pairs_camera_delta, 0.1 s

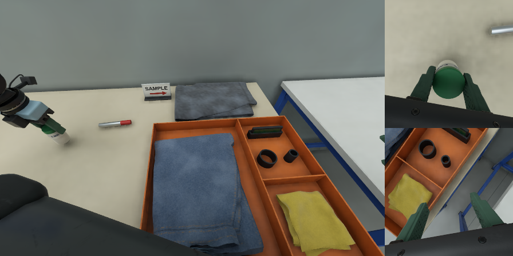R 427 48 322, -33 41 85, 61 -59 53, 70. L -463 3 502, 3 53 85, 98 13 -12, 44. Base. Head 16 48. Camera 456, 0 -67 -74

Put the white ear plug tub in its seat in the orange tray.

R: position x=+0 y=+0 z=+1 rotation rx=+0.0 ry=-0.1 rz=+0.1 | L: position x=+27 y=-17 z=-19 rotation rx=+0.1 ry=+1.1 rz=+1.1 grip=-6 | head pan=-0.1 tilt=+0.0
